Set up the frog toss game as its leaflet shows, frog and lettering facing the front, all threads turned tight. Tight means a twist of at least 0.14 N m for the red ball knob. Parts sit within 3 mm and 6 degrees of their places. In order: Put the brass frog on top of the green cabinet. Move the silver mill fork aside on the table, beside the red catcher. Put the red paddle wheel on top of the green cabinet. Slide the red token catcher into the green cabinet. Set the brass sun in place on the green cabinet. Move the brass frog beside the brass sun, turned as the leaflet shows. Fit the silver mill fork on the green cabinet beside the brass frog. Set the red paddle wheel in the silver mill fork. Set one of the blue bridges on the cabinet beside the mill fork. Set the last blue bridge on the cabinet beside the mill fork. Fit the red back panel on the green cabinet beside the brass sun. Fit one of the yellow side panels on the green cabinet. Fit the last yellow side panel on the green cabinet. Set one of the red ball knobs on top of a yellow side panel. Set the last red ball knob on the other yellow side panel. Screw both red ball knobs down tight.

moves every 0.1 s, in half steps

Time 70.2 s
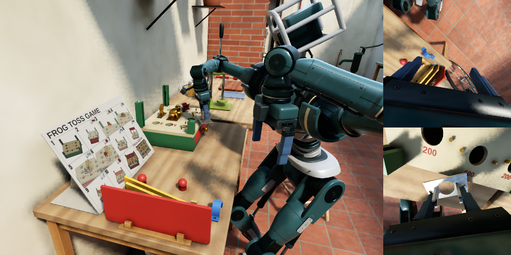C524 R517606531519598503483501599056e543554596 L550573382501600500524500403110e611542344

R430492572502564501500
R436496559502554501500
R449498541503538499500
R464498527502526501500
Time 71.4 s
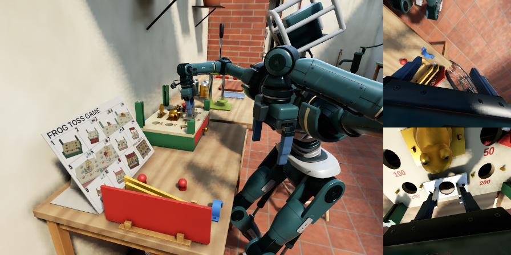C524 R503609547517598495527500596056e549558599 L550573382501600500524500403110e611542344

R500518500
R500518500
R500518500
R500514500
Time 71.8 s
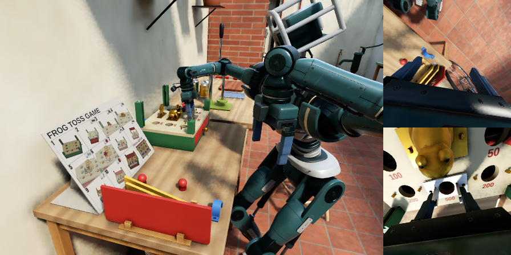C524 R503613547517598496527500596056e549558599 L550573382501600500524500403110e611542344

R500510500
R500508500500502500500
hold
hold
R500504500500500500510
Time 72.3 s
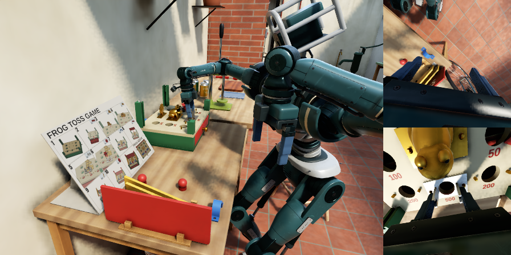C524 R503613547517598495527500596056e549558600 L551573382501600500524500403110e611542344

R502500501500500500516
hold
R500498500
hold
